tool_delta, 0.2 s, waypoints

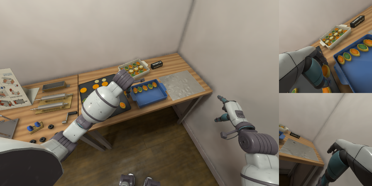R 479 583 316, 9 83 55, 14 -56 82, 86, tips 21 -14 152, 22 130 153, 9 54 93. L -93 617 468, 3 100 -7, 37 -7 -93, 48, tips 21 -22 153, 33 -91 154, 9 -90 154. Base. Head 9 53. Camera 1518, 0 80 60, 100 0 0

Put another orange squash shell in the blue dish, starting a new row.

R499501500500500500501t500500500i500500500m500500500 L545528507498500501486t501495500i500502499m500502499 B500500500 E497500
